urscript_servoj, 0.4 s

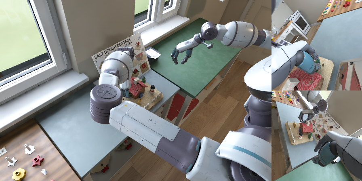R joints 118 84 -86 122 92 -54 -3, 611 -350 202, 0 1 -100, 76 65 1, 21, tips 21 37 154, 30 78 155, 6 79 154. L joints 120 16 -103 75 106 -107 -162, 737 29 76, 3 -10 -100, 76 -64 8, 1, tips 25 -49 151, 31 -72 153, 7 -69 150. Torso joints 393. Base. Camera 226 533 926, 42 -50 -75, -72 -69 6
servoj([2.0545, 1.4696, -1.4993, 2.1279, 1.6142, -0.9413, -0.0529]) # right
rq_move(209) # right
set_thumb([0.021, 0.037, 0.154]) # right
set_index([0.030, 0.078, 0.155]) # right
set_middle([0.006, 0.079, 0.154]) # right
servoj([2.0938, 0.2786, -1.7932, 1.3082, 1.8432, -1.8718, -2.8300]) # left
rq_move(252) # left
set_thumb([0.025, -0.049, 0.151]) # left
set_index([0.031, -0.072, 0.153]) # left
set_middle([0.007, -0.069, 0.150]) # left
set_torso([0.393])
set_base([0.000, 0.000, 0.0000])

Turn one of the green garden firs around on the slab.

set_middle([0.006, 0.078, 0.154]) # right
servoj([2.0976, 0.2907, -1.7903, 1.3181, 1.8426, -1.8763, -2.8315]) # left
rq_move(255) # left
set_thumb([0.024, -0.066, 0.145]) # left
set_index([0.030, -0.062, 0.150]) # left
set_middle([0.006, -0.071, 0.152]) # left
set_base([0.000, 0.000, -0.0002])
